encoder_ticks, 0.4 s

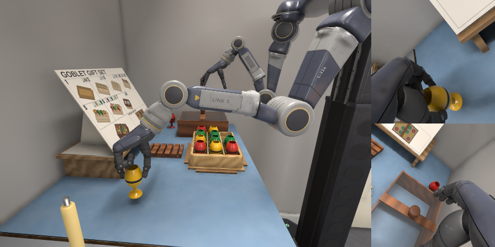R joints 28 12 -5 132 15 -109 -13, 384 -276 253, 0 0 -100, 100 0 0, 96, tips 15 -12 123, 21 106 124, 4 106 125, -13 107 122, -28 104 102. L joints 10 31 0 67 -6 -60 -4, 622 312 92, -1 14 -99, -99 -12 0, 27, tips 15 -16 124, 15 -72 125, 7 -44 72, -10 -40 64, -21 -39 57. Torso joints 684. Base. Camera 440 719 364, 9 -95 -30, -100 -9 -1
2370,2189,1987,3547,2221,813,1897,96,15,-12,123,21,106,124,4,106,125,-13,107,122,-28,104,102,2159,2406,2049,2807,1985,1361,1999,27,15,-16,124,15,-72,125,7,-44,72,-10,-40,64,-21,-39,57,684,0,0,2048

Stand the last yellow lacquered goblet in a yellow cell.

2370,2189,1987,3547,2221,813,1897,96,15,-12,123,21,106,124,4,106,125,-13,107,122,-28,104,102,2138,2370,2033,2988,2015,1214,1957,11,16,-29,122,17,-60,123,7,-44,67,-9,-40,59,-21,-39,55,683,0,0,2048
